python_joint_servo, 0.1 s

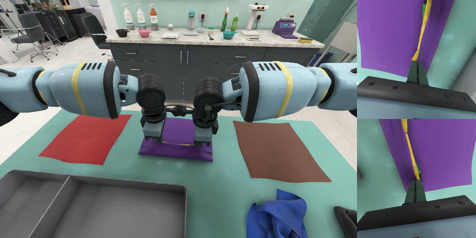R joints 132 24 -106 106 -83 76 -4, 469 -73 869, 1 0 -100, 99 -11 1, 2. L joints 130 23 -104 102 96 -78 -20, 486 70 868, 0 -1 -100, -99 11 0, 2. Torso joints 358. Base. Head 0 46. Camera 211 0 1260, 70 0 -72, 0 -100 0
right.servo_j([2.312, 0.422, -1.856, 1.852, -1.451, 1.327, -0.074])
right.gripper.move(0.002)
left.servo_j([2.265, 0.409, -1.807, 1.774, 1.684, -1.370, -0.345])
left.gripper.move(0.002)
torso.move(0.358)
base.move(0.000, 0.000, 0.000)
head.move(-0.001, 0.801)

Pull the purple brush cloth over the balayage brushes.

right.servo_j([2.307, 0.428, -1.863, 1.903, -1.467, 1.316, -0.027])
right.gripper.move(0.006)
left.servo_j([2.261, 0.423, -1.816, 1.830, 1.670, -1.356, -0.302])
left.gripper.move(0.006)
